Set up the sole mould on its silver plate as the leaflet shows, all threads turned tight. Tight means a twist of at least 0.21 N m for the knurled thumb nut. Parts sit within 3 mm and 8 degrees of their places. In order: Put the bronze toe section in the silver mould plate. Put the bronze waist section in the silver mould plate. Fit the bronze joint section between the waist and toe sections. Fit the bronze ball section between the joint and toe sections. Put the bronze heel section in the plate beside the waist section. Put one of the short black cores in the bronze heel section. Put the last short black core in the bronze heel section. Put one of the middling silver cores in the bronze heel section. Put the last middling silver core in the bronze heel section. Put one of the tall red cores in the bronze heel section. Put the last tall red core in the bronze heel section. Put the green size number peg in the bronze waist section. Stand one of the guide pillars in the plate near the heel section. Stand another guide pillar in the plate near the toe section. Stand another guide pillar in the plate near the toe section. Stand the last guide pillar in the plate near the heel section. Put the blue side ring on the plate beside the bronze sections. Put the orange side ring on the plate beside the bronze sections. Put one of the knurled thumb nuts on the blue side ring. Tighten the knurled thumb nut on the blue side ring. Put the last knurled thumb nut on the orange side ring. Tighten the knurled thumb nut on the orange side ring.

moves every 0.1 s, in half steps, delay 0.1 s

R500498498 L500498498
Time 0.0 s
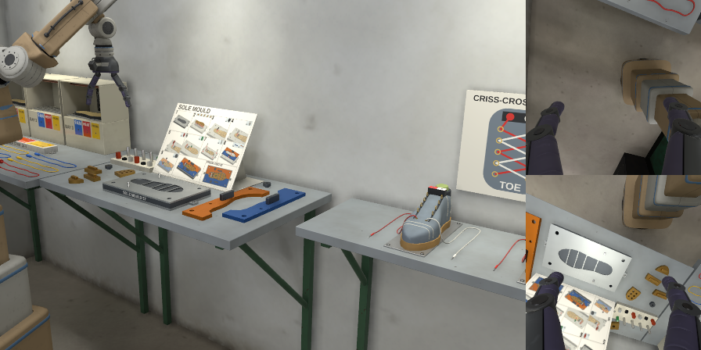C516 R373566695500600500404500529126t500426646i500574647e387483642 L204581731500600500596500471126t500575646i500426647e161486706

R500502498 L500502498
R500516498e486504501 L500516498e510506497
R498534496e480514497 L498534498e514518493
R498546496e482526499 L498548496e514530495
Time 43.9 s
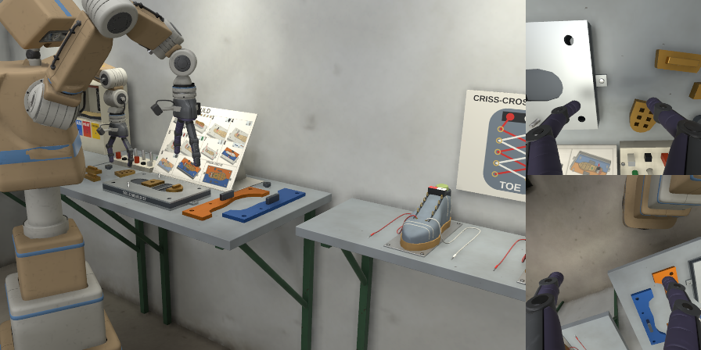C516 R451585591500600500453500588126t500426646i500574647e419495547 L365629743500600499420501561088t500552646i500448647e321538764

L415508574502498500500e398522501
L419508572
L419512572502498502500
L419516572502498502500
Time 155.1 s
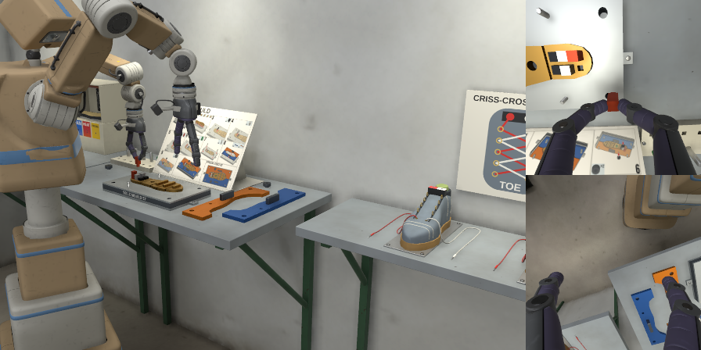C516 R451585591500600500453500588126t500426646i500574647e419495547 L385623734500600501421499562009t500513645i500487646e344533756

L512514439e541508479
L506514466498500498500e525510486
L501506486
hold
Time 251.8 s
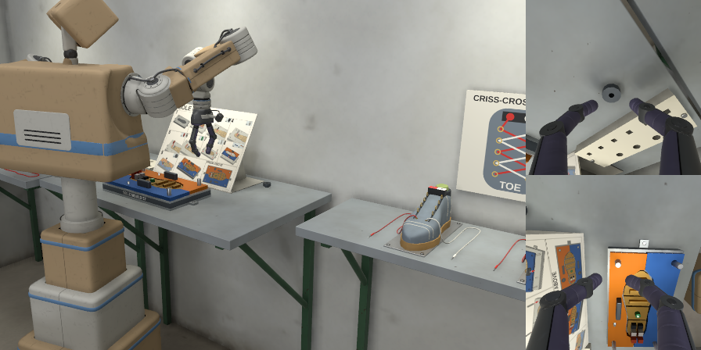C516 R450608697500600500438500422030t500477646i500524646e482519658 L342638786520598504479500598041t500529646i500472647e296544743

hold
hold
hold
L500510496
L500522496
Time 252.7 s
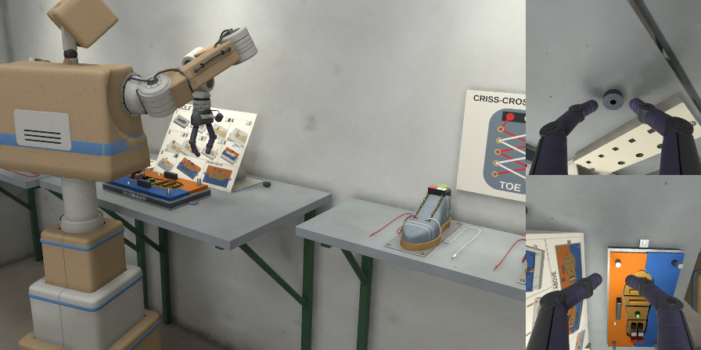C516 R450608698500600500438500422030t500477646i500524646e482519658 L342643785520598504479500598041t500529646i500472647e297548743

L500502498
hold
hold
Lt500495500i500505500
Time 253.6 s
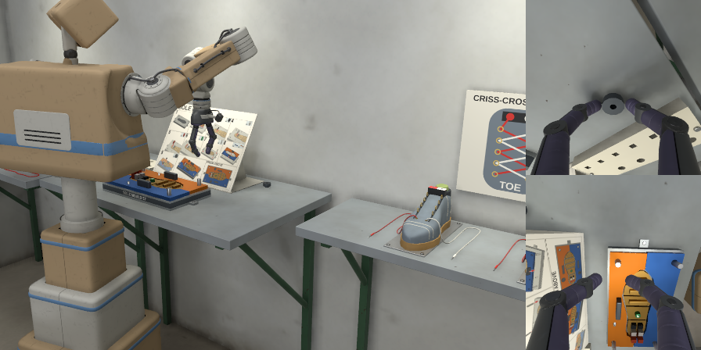C516 R450608698500600500438500422030t500477646i500524646e482519658 L342644786520598504479500598030t500523646i500477647e297549743

Lt500497499i500506498
Lt500489496i500518493
Lt500481492i500529487
Lt500479490i500531485
L500494494t500478491
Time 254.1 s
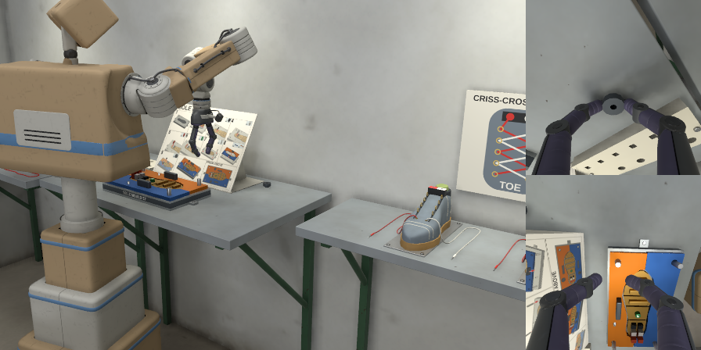C516 R450608698500600500438500422030t500477646i500524646e482519658 L342644786520598504479500598024t500521646i500480646e297549743

L503484488502498500500t500481492i500527488
L508472475502496500500t500488496i500518493
L521466449500494500500t500491497i500514495
L535464423498490500500
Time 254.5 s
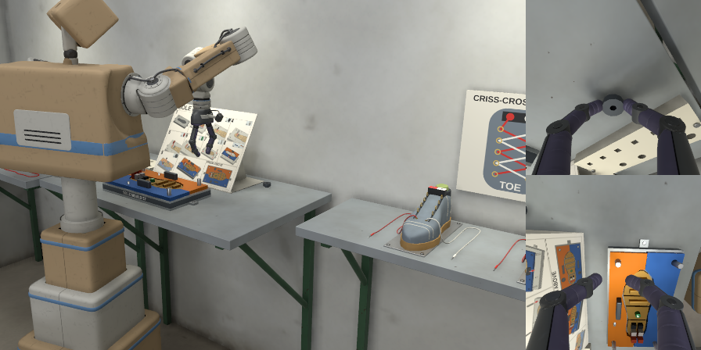C516 R450608698500600500438500422030t500477646i500524646e482519658 L343642783520598505478499598023t500520645i500480646e295547743

L542466407500488500500
L545470401500488500500t500488496i500518494
L545472399498488500500t500486495i500521492
L545472399498488500500t500484494i500524490
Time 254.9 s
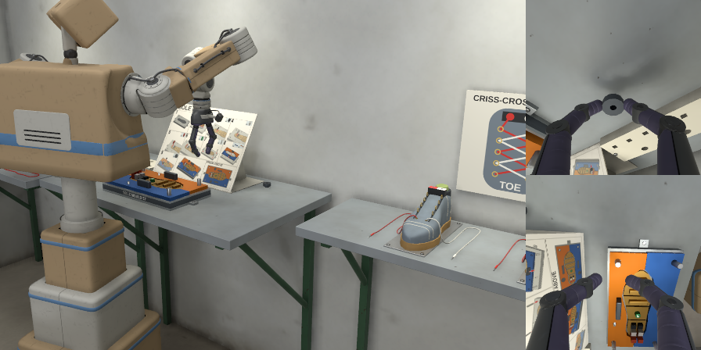C516 R450608697500600500438500422030t500477646i500524646e482519658 L351635766520598507470499596024t500520646i500480646e292543742

L545474401498488500500t500482493i500527488e540484499
L547476399498488500500t500480492i500530487e552482499
L547478399498488500500t500479491i500531485e564484496
L545480397498488500500e570488493
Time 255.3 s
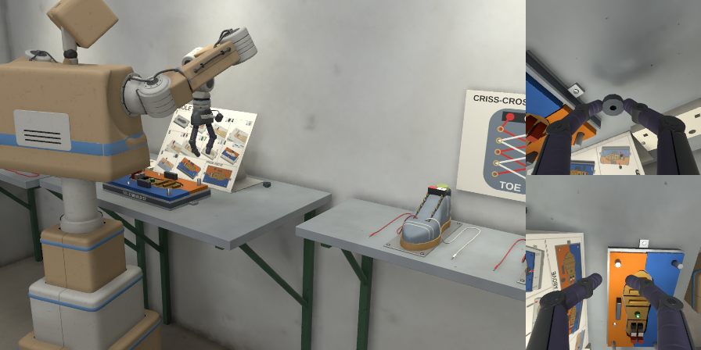C516 R450608698500600500438500422030t500477646i500524646e481519658 L363630743519598509461499592023t500520645i500480646e303539742

L545482399498488500500i500530486e577490489
L545482399498488500500e589490480
L545486401500488500500e592488474
L543488401500488500500e594490466
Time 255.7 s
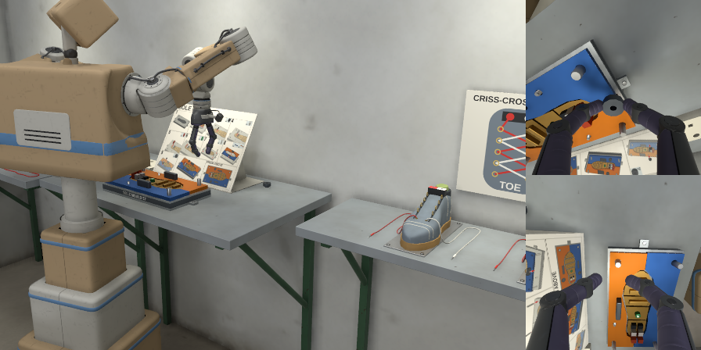C516 R450608697500600500438500422030t500477646i500524646e481519658 L372627725518598510454499589023t500520645i500481646e316537740

L544494403498488500500e595490456
L540502409498488500500e591482446
L530512432e569488453
L515520461500496498500
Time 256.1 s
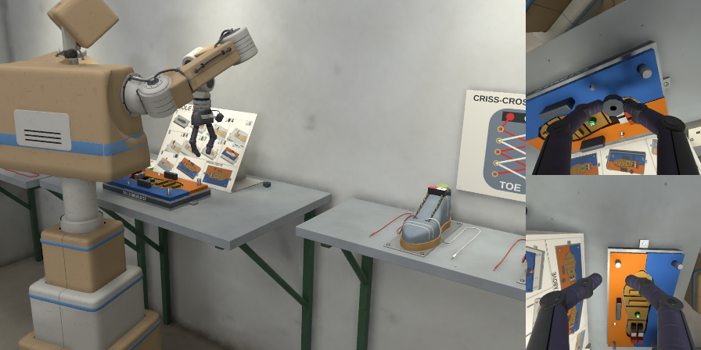C516 R450608697500600500438500422030t500477646i500524646e481519658 L382626704517598512446499584023t500520645i500480646e340533728

L505514484
L498504494t500482493i500527488
Lt500488496i500518494
Lt500491497i500514495
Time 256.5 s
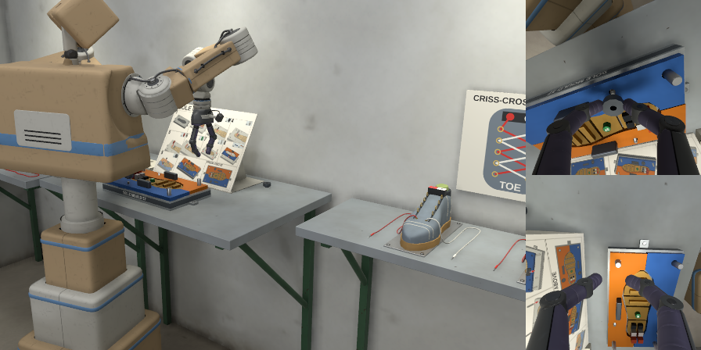C516 R450608698500600500438500422030t500477646i500524646e481519658 L384629700517598512445500584023t500520645i500480646e342534727

hold
hold
L496498502
hold
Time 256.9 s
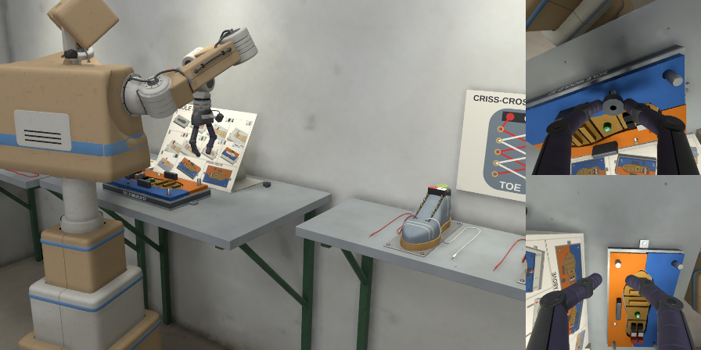C516 R450608697500600500438500422030t500477646i500524646e481519658 L384629700517598512445500584024t500520646i500480646e342534727

hold
hold
L496502498
L494508496500500498500
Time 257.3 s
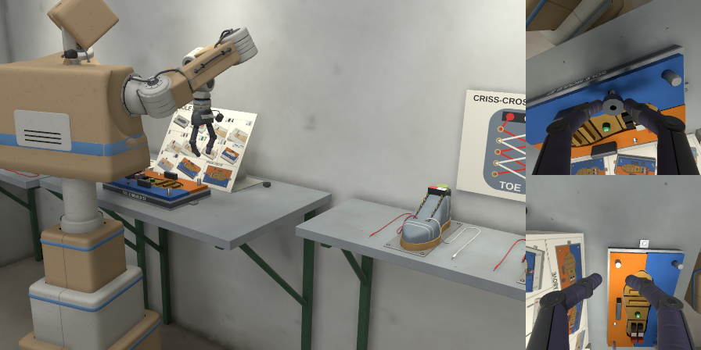C516 R450608697500600500438500422030t500477646i500524646e481519658 L384629701517598512445500584024t500520646i500480646e341534727

L494510496
L496508496
L498508498
L498506498
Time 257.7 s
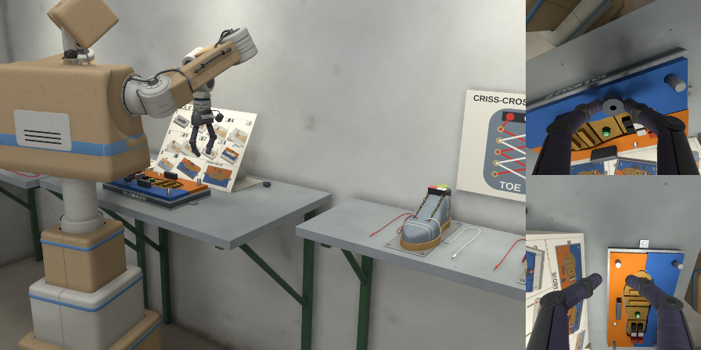C516 R450608697500600500438500422030t500477646i500524646e481519658 L383632700518598511445501584024t500520646i500480646e342537728

hold
Lt500488496i500518494
Lt500486495i500521492
Lt500484494i500524490
L498500500500502500500t500481492i500529487
L498500500500514500500t500480491i500531485
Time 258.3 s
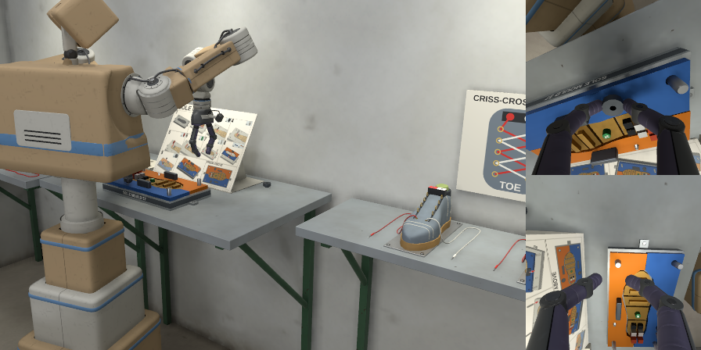C516 R450608697500600500438500422030t500477646i500524646e481519658 L383632700518598511446501584023t500520645i500480646e342537728

L498498502500530500500t500480491
L498498502500538500500
L498498502500540500500
L500498500499538508500
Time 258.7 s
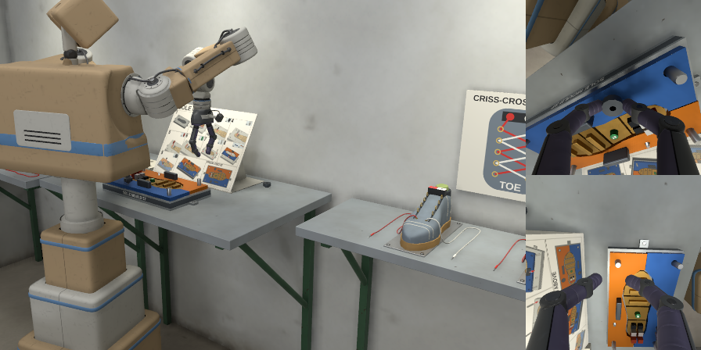C516 R450608697500600500438500422030t500477646i500524646e481519658 L383632700520598507463501593022t500519645i500480646e339537730

L502496502497536514500
L504496502497534518500
L504498500499534518500
L504498500501532520500
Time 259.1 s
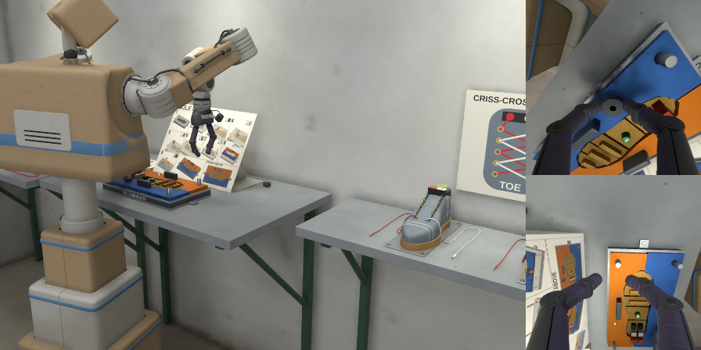C516 R450608697500600500438500422030t500477646i500524646e481519658 L383632701509600501491500600022t500519645i500480646e340536729

L504498500501538518500
L504498500503564512500e521486481
L502498500502592504500
L502498500500606500500e507476485
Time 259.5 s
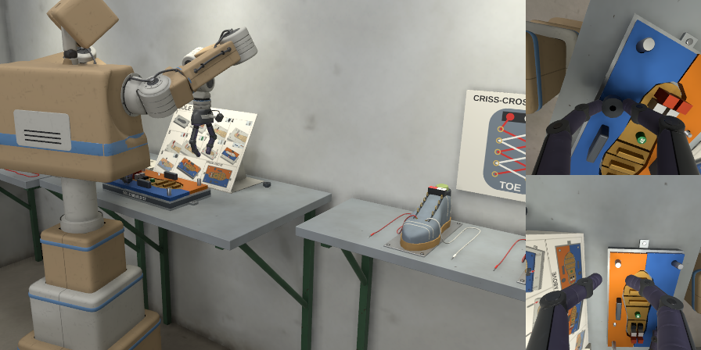C516 R450608697500600500438500422030t500477646i500524646e481519658 L383632701500600500535500594022t500519645i500480646e345534725

L500498498500608500500
L500498498500608500500
L500498498500610500500
L498498496500610500500
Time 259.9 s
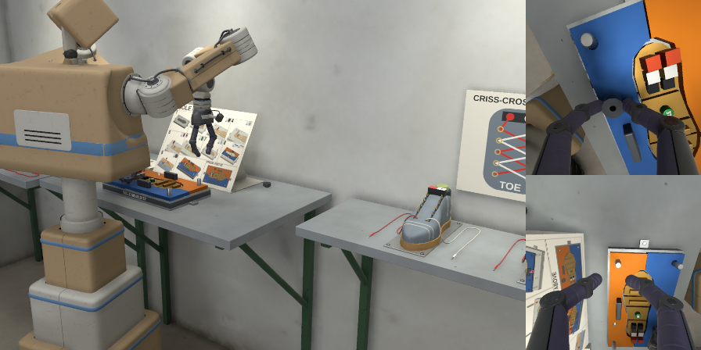C516 R450608697500600500438500422030t500477646i500524646e481519658 L384633701500600500586500551022t500519645i500480646e345530723

L498498496500608500500
L498498496500606500500e502494496
L496498496500608500500
L496498496500610500500e498504504
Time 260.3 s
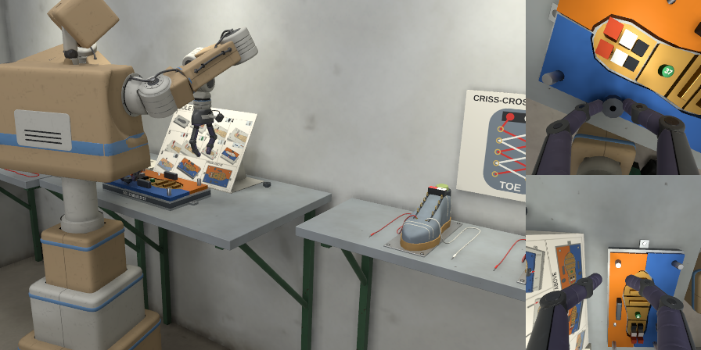C516 R450608697500600500438500422030t500477646i500524646e482519658 L384633701500600500597500476022t500519645i500480646e346527721

L494498496500610500500
L494498498500610502500e498506504
L494498498500608502500
L494498498500608502500e498508506
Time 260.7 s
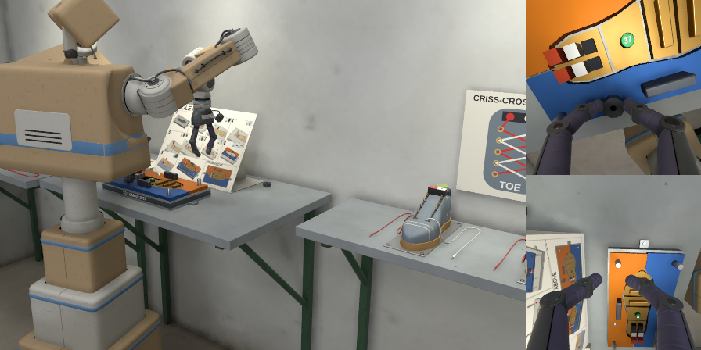C516 R450608697500600500438500422030t500477646i500524646e481519658 L384633701500600499542500409022t500520645i500481646e346527720

L492498501500608500500
L492498501500608500500e498504504
L492498501502600502500e500504502
L492494503500564502500e498502502
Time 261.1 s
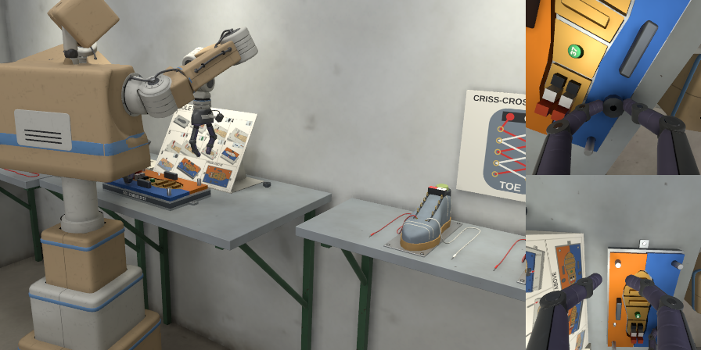C516 R450608697500600500438500422030t500477646i500524646e481519658 L384633700500600499477500403022t500520645i500481646e346527721

L492492503500526500500
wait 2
Lt500484494i500523490
Lt500495498i500508497
Lt500501500i500499500
Lt500503500i500497500
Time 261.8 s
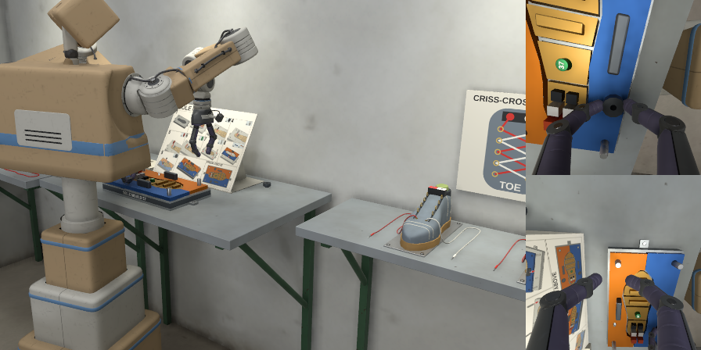C516 R450608697500600500438500422030t500477646i500524646e481519658 L384632700500600499457499410025t500521646i500480646e346527721

Lt500503500i500497500
hold
L498498500
Lt500501500i500498500
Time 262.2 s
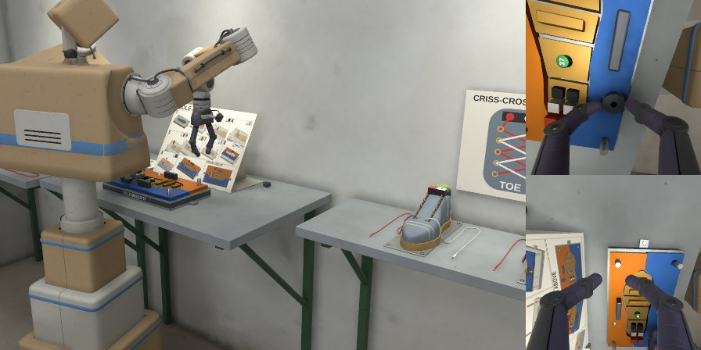C516 R450608697500600500438500422030t500477646i500524646e481519658 L384632701500600499458500409031t500524646i500477646e346527721

L498498498500492500500
L498498498500458500500
L498498500500420500500t500501500
L498498500500398500500
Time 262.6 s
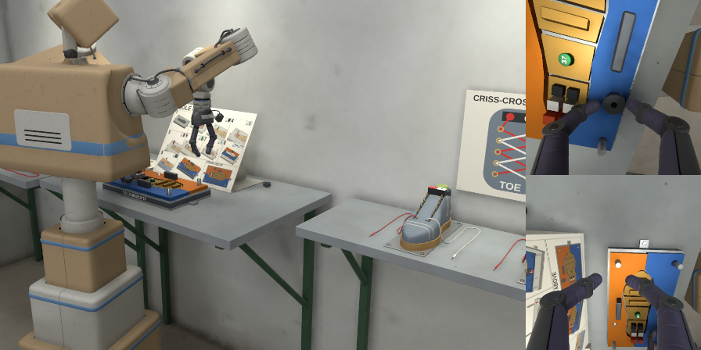C516 R450608697500600500438500422030t500477646i500524646e481519658 L384632701500600499477499403033t500525646i500475646e345529722

L496498498500396500500
L496498498502396500500
L496500498502396500500
L498500498502394498500
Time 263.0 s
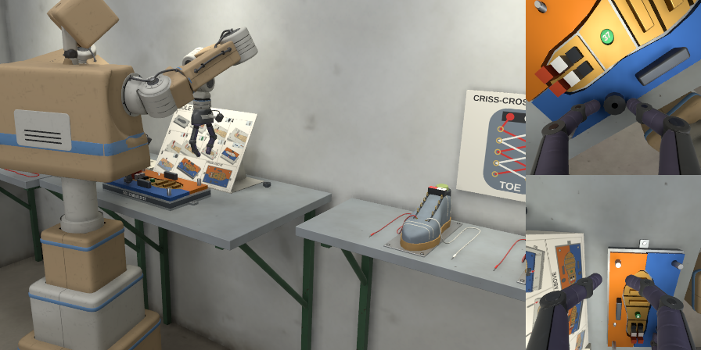C516 R450608697500600500438500422030t500477646i500524646e481519658 L384632701500600500549500413034t500526646i500475646e345533725

L498498498500394498500
L498498498500396498500
L498498498500394500500
L498498498500394500500e500512502
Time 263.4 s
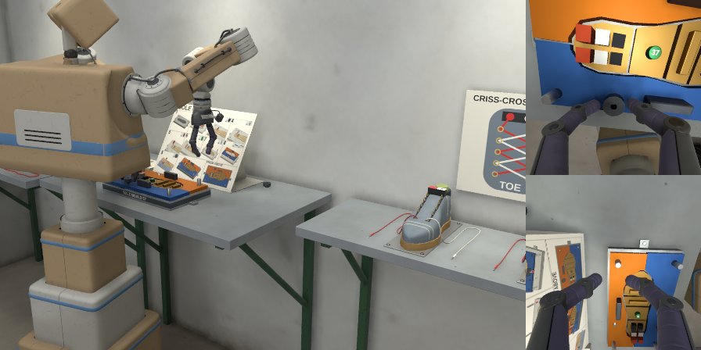C516 R450608697500600500438500422030t500477646i500524646e481519658 L384632701501600499596499471034t500526646i500475646e344538727

L498498498500394500500
L496498498502394500500e502502500
L496498498500394500500
L498498498500394498500e502498498
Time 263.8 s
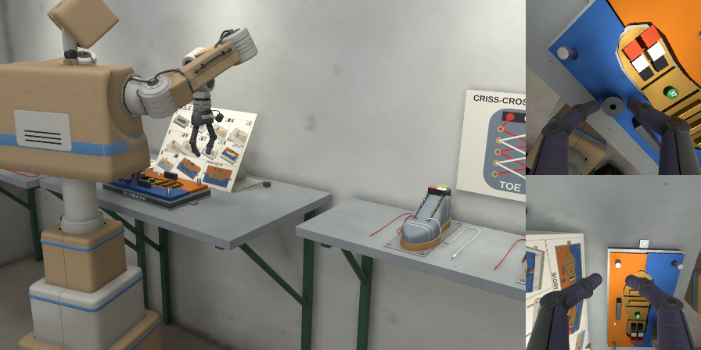C516 R450608697500600500438500422030t500477646i500524646e481519658 L384632701500600500593500536034t500526646i500475646e344539727

L498500498500396498500e502492496
L498498498500394500500
L496498498500396500500e502500498
L496498500500394500500
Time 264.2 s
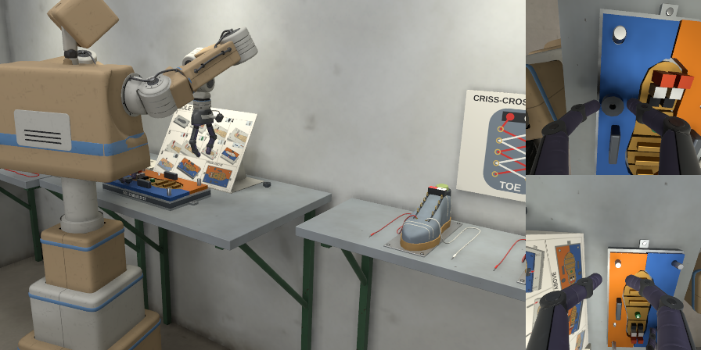C516 R450608697500600500438500422030t500477646i500524646e481519658 L384633701500600500543500591034t500526646i500475646e344539727

L498498500500394500500e500500500
L498500500500394498500e502494496
L498498498500404498500
L496498498500438500500
